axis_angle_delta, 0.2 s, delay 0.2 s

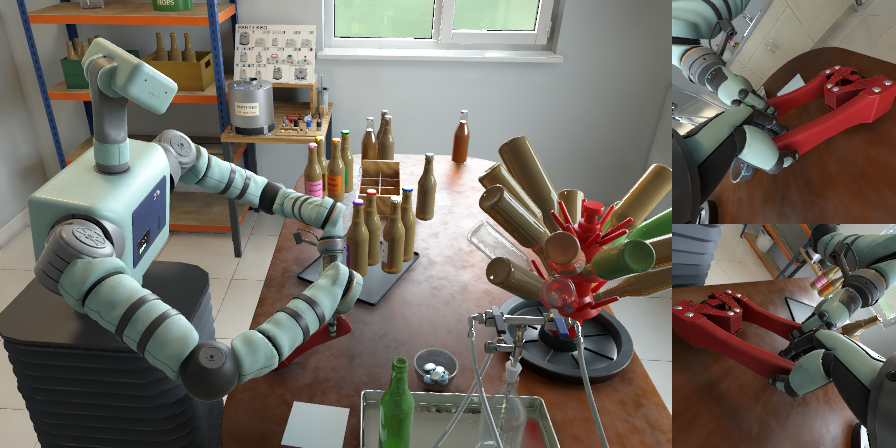R 500 -53 110, 4 -2 -100, -15 99 -3, 11, tips 13 29 103, 20 52 105, 5 52 104. L 484 44 108, 4 -2 -100, -15 99 -3, 11, tips 14 -30 103, 20 -54 105, 6 -53 104. Base. Camera 584 -987 899, -7 87 -49, 100 8 0

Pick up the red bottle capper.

right position: -0.3 -0.3 3.8; rotation: 0.13 -0.99 -0.10 10.0; gripper: 0.0; thumb: 0.3 2.5 -1.2; index: -0.2 -1.4 -0.5; middle: -0.1 -1.0 -0.4
left position: -0.1 -0.3 3.8; rotation: 0.12 -0.99 -0.09 9.8; gripper: 0.0; thumb: 0.2 -2.4 -1.1; index: -0.2 1.3 -0.5; middle: -0.1 1.2 -0.5
base: 0.0 0.0 0.0
